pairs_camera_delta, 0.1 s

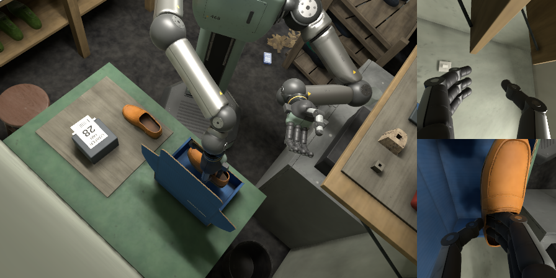R 11 122 1123, -3 49 87, 57 -70 42, 0, tips 0 -12 144, 23 6 146, 0 5 147, -23 5 147. L 264 5 829, -1 67 -74, 37 -69 -62, 55, tips 0 37 145, 23 -36 147, 0 -36 147, -23 -36 147. Base. Camera 1197, 17 -40 -90

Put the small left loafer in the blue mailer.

R: position x=-7 y=+18 z=+31 rotation rx=-0.4 ry=+0.4 rz=+0.3 thumb thumb_x=+0 thumb_y=+23 thumb_z=-12 index index_x=+0 index_y=-12 index_z=-6 middle middle_x=+0 middle_y=-17 middle_z=-9 ring ring_x=+0 ring_y=-12 ring_z=-5 | L: position x=+0 y=+0 z=+0 rotation rx=+0.0 ry=+0.0 rz=+0.0 grip=+1 thumb thumb_x=+0 thumb_y=+0 thumb_z=+0 index index_x=+0 index_y=+0 index_z=+0 middle middle_x=+0 middle_y=+0 middle_z=+0 ring ring_x=+0 ring_y=+0 ring_z=+0 | base forward=+0 left=+0 turn_left=+0.0
